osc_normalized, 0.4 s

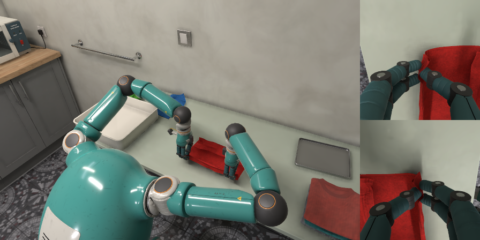R 402 -334 52, 3 0 -100, -100 0 -3, 0, tips 0 -6 146, 12 7 147, -12 6 147. L 393 -108 53, 3 -1 -100, 100 0 3, 0, tips 0 7 146, 12 -6 147, -12 -5 146. Base. Camera -268 -597 899, 63 48 -61, 57 -82 -6

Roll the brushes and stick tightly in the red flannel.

[0.348, 0.000, 0.265, -0.004, -0.233, 0.004, 1.00, 0.000, 0.000, 0.000, 0.000, 0.000, 0.000, 0.000, 0.000, 0.000, 0.385, 0.002, 0.295, -0.001, -0.235, 0.009, 0.99, 0.000, 0.000, 0.000, 0.000, 0.000, 0.000, 0.000, 0.000, 0.000, 0.000, 0.000, 0.000]
